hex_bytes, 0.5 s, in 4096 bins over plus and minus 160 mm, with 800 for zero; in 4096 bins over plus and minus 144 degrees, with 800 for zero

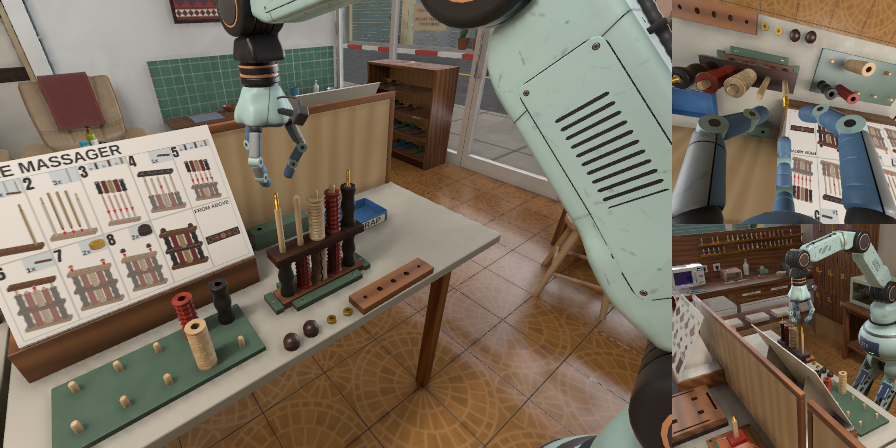R -120 242 568, 0 100 -1, -96 -1 -29, 40, tips 0 -28 146, 24 14 146, -24 15 146. Base. Camera 1360, -1 53 85, 100 2 0

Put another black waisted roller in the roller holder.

62C1D17FF7FF801779B70800800800800800800800800800800800800
